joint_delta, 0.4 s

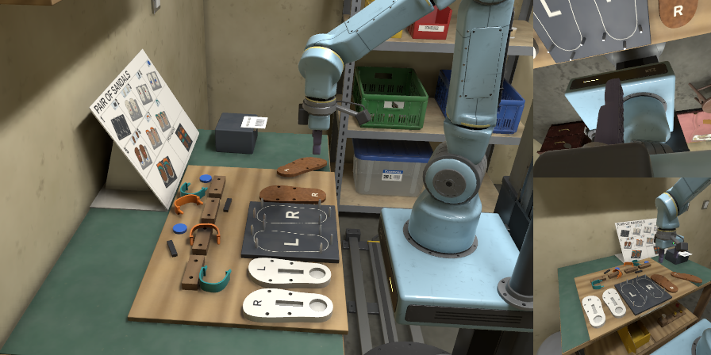R joints 25 -2 24 131 -15 60 -18, 360 -3 201, 0 0 -100, 0 -100 0, 72. Torso joints 509. Camera 412 987 718, 5 -86 -52, -100 -6 2

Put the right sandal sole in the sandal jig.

R390561593518486415755500
